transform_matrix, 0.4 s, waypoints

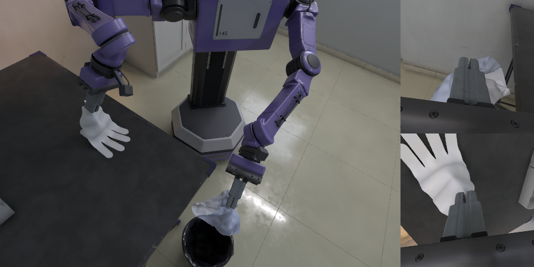R 435 -512 864, 14 -47 -87, 69 -58 42, 3. L 734 -171 777, 78 -54 -31, -57 -82 0, 2. Camera 884 -335 1342, -55 18 -82, 19 98 9
right matrix: 0.706 0.694 0.138 0.435 0.664 -0.582 -0.470 -0.512 -0.246 0.424 -0.872 0.864; gripper: 0.003
left matrix: 0.253 -0.573 0.779 0.734 -0.179 -0.819 -0.545 -0.171 0.951 -0.001 -0.310 0.777; gripper: 0.002

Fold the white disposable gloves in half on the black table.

right matrix: 0.659 0.752 0.021 0.460 0.604 -0.512 -0.611 -0.489 -0.449 0.415 -0.791 0.890; gripper: 0.004
left matrix: 0.253 -0.573 0.779 0.733 -0.178 -0.819 -0.545 -0.171 0.951 -0.001 -0.310 0.777; gripper: 0.003
